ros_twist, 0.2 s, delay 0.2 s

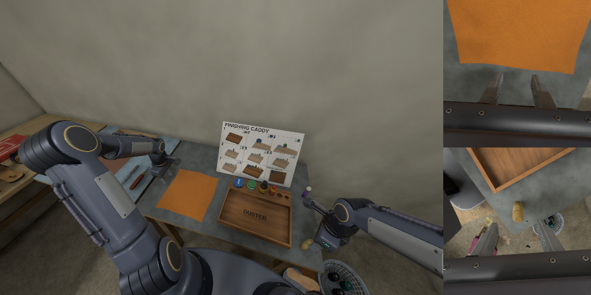R 290 -256 130, 0 0 -100, 90 -44 0, 59. L 405 414 82, 0 0 -100, -100 1 0, 43. Base. Camera 51 23 723, 70 20 -69, 27 -96 0

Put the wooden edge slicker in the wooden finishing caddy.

right_twist: {linear: {x: 0.005, y: -0.005, z: -0.143}, angular: {x: 0.00, y: 0.00, z: 0.00}}
right_gripper: {position: 0.035}
left_twist: {linear: {x: 0.000, y: 0.000, z: 0.000}, angular: {x: 0.00, y: 0.00, z: 0.00}}
left_gripper: {position: 0.043}
cmd_vel: {linear: {x: 0.000, y: 0.000}, angular: {z: 0.00}}
